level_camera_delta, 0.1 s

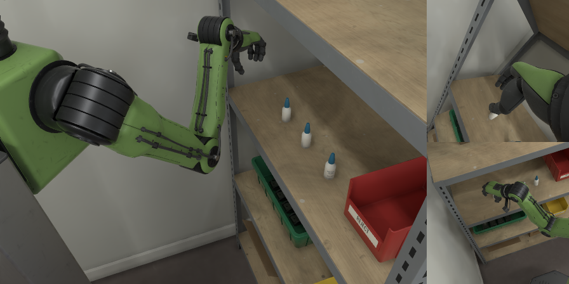R 48 545 917, 15 97 19, 56 -24 79, 45, tips 15 17 124, 21 77 126, 4 77 125, -12 77 122. Camera 1792, -6 67 74, 100 9 0

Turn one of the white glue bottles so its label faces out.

R547536493504530516501t500500500m500500500r500500500
